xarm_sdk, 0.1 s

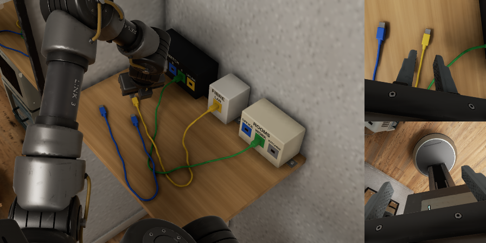R 313 51 364, 0 0 -100, 0 -100 0, 110. L 186 799 91, -16 47 -87, 95 32 0, 28. Camera 275 -159 1002, 2 68 -73, 100 -2 2
right.set_servo_cartesian([312.9, 50.7, 364.1, 180.0, 0.1, 0.0])
right.set_gripper_position(850)
left.set_servo_cartesian([185.7, 798.8, 90.7, 179.8, -29.9, 108.9])
left.set_gripper_position(215)

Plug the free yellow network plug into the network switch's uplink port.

right.set_servo_cartesian([312.7, 50.7, 364.1, 180.0, 0.1, -0.1])
left.set_servo_cartesian([185.2, 800.7, 87.1, 179.9, -29.9, 108.8])
